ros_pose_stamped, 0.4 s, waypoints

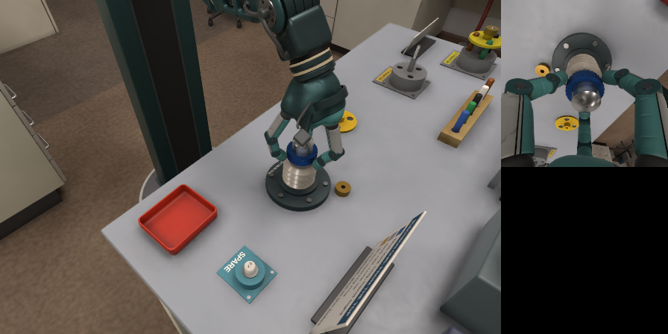R 558 -40 98, -7 -1 -100, -99 -8 7, 55, tips 0 -35 152, 31 18 152, -31 18 152. Base. Camera 831 -360 516, -53 40 -74, 62 79 -2
pose: {position: {x: 0.5578, y: -0.0395, z: 0.0980}, orientation: {x: 0.735, y: -0.677, z: -0.024, w: 0.026}}
gripper: {position: 0.0548}
thumb: {thumb_x: 0.0000, thumb_y: -0.0349, thumb_z: 0.1524}
index: {index_x: 0.0312, index_y: 0.0180, index_z: 0.1522}
middle: {middle_x: -0.0313, middle_y: 0.0181, middle_z: 0.1520}
base: {forward: 0.0000, left: 0.0000, turn_left: 0.000}

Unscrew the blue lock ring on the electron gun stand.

pose: {position: {x: 0.5574, y: -0.0395, z: 0.0978}, orientation: {x: 0.771, y: -0.636, z: -0.023, w: 0.027}}
gripper: {position: 0.0367}
thumb: {thumb_x: 0.0000, thumb_y: -0.0302, thumb_z: 0.1517}
index: {index_x: 0.0272, index_y: 0.0160, index_z: 0.1522}
middle: {middle_x: -0.0282, middle_y: 0.0166, middle_z: 0.1521}
base: {forward: -0.0002, left: 0.0000, turn_left: 0.000}
